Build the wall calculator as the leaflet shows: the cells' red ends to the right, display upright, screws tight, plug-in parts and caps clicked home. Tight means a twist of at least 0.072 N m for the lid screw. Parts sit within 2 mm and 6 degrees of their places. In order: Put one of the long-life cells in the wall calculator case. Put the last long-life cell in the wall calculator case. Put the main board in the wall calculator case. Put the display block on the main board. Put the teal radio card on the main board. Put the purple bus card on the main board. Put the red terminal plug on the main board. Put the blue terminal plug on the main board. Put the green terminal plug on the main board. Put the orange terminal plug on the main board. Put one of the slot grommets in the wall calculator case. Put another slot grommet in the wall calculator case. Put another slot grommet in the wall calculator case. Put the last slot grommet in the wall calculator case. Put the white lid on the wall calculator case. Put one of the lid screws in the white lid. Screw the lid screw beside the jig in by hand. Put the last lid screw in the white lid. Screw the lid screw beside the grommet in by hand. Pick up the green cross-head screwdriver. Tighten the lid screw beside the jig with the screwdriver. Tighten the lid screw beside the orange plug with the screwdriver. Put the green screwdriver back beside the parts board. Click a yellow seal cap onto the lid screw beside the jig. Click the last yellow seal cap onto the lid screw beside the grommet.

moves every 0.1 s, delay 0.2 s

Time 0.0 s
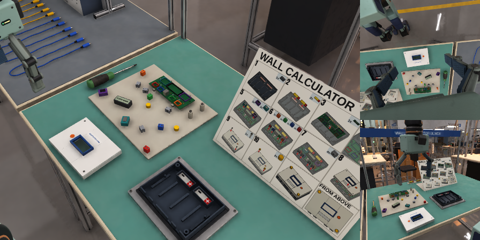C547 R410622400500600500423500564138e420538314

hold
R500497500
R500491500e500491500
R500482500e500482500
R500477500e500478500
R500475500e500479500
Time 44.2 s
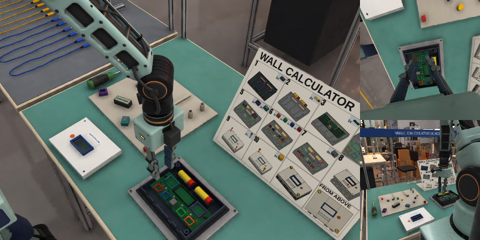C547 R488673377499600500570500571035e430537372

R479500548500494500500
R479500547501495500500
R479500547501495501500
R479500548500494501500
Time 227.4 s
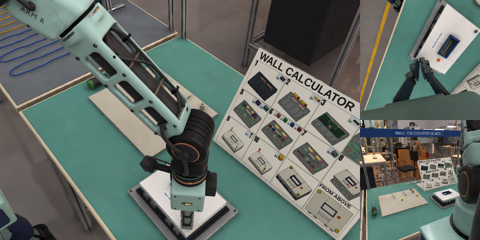C547 R505673340499600501509499600008e444541353

R500502500
hold
hold
hold
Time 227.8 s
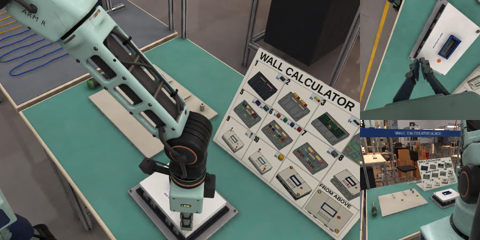C547 R504675340500600502509499600008e444542353

R500503500
R500506500
R500508500
R500508500
R500507500
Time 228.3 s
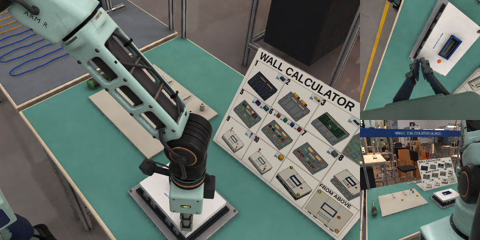C547 R504676340500600501509499600008e445542353

R500505500
hold
hold
hold
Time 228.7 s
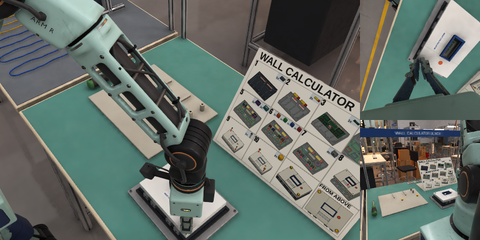C547 R504679340500600502509499600008e447544352

R500501500500502500500
R500501500500508500500
R500501500500526501500
R500501500500543501500
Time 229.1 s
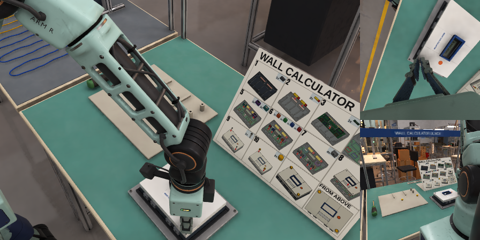C547 R504679340500600501510499600008e447544353

R500501500500550500500
R500501500500552500500
R500501501500552501500
R500501501499552501500
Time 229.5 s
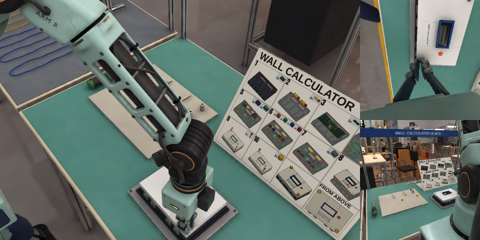C547 R504679340500600502560499580008e447545358

R500501501499551501500
R500501501500551500500
R500501501500551500500e501510522
R500501501500552500500
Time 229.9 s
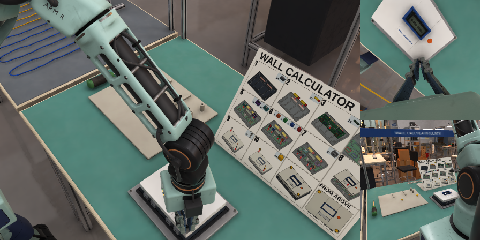C547 R504679340499600501599501514008e447548366

R500501501499552501500
R500501501499552501500
R500501501500551500500
R500501501500552500500
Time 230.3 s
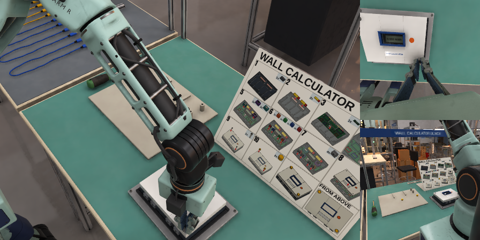C547 R504679340499600501580501440008e448552375

R500501501500552500500
R500501501500551500500
R500501500500551500500
R501501500500548501500
